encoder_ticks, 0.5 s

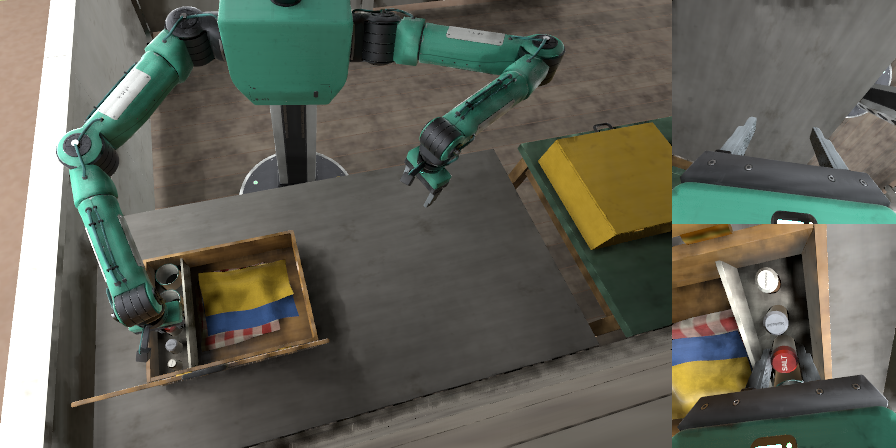R joints 81 35 -92 60 88 -81 15, 747 -322 77, -1 0 -100, 17 -98 0, 35. L joints 113 68 -107 123 99 -89 -6, 465 327 245, -1 0 -100, -87 -49 1, 80. Torso joints 642. Base. Camera 990 28 1092, -45 8 -89, 7 100 6
2975,2441,999,2725,3046,1129,2222,35,3328,2821,829,3450,3176,1038,1974,80,642,0,0,2048

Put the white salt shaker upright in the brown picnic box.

2972,2439,991,2720,3049,1139,2220,29,3325,2821,827,3450,3172,1042,1975,80,645,0,0,2048
